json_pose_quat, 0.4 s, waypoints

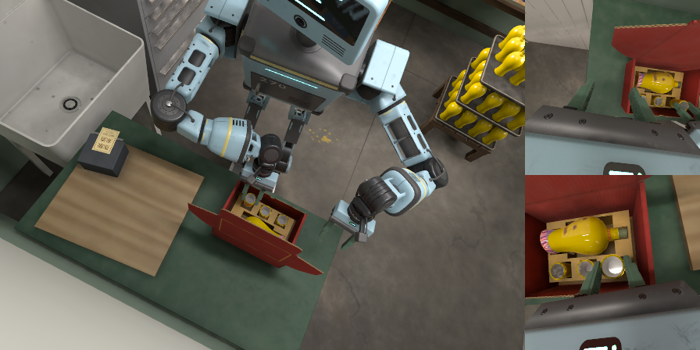R 472 9 114, 52 -1 -85, -3 -100 -1, 38. L 550 272 253, 42 -10 -90, -24 -97 0, 62. Base. Camera 820 -19 1137, -40 4 -92, -30 94 17
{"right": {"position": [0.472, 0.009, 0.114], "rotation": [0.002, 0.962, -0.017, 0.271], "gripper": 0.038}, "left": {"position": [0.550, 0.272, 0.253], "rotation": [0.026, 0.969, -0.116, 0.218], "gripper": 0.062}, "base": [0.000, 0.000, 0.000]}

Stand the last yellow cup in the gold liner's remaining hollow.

{"right": {"position": [0.473, 0.007, 0.094], "gripper": 0.033}}
